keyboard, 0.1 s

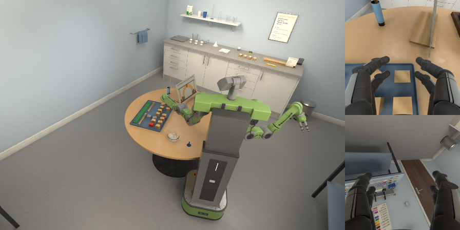R 1206 989 1256, 69 71 12, 19 -34 92, 126, tips 18 -74 147, 18 74 147, -18 74 147, -18 -74 147. L 41 1240 1874, 25 66 71, 94 0 -33, 56, tips 18 36 147, 18 -36 147, -18 -36 147, -18 36 146. Base. Camera 1332, 3 61 79, 100 -6 0

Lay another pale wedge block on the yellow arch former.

L> f8 q1
